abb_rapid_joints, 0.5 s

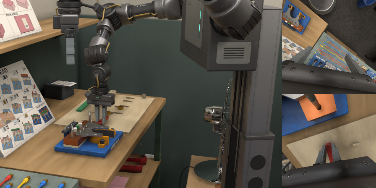R joints 79 34 -121 102 -55 -16 -87, 443 -268 31, 0 0 -100, 88 -48 0, 18. L joints 128 25 -128 88 -72 35 147, 572 272 421, 0 0 -100, 0 100 0, 110. Torso joints 864. Base. Camera 580 1498 665, -17 -95 -28, -99 16 3
T_ROB_R: MoveAbsJ [79.0,34.5,-121.0,101.9,-54.7,-16.1,-86.5], vmax, fine, tool0;
T_ROB_R: g_MoveTo 18.1;
T_ROB_L: MoveAbsJ [128.4,24.9,-127.6,88.0,-72.2,35.0,147.0], vmax, fine, tool0;
T_ROB_L: g_MoveTo 110.0;
Set_torso [864.1];
Set_base [0.0,0.0,0.0];

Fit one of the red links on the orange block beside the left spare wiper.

T_ROB_R: MoveAbsJ [86.8,30.1,-112.2,104.5,-67.4,-8.3,-49.0], vmax, fine, tool0;
T_ROB_R: g_MoveTo 0.3;
T_ROB_L: MoveAbsJ [128.3,24.9,-127.7,87.8,-72.2,35.0,146.8], vmax, fine, tool0;
